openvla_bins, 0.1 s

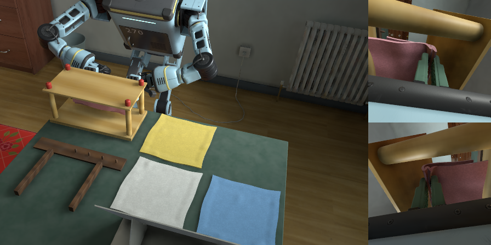R -438 -160 1477, -23 34 -91, -15 92 37, 8. L -245 -117 1444, -23 34 -91, 14 -92 -38, 8. Base. Camera 981, 7 -76 -65

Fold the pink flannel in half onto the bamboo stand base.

127 129 126 128 128 128 15 127 129 127 128 128 128 14 128 128 128
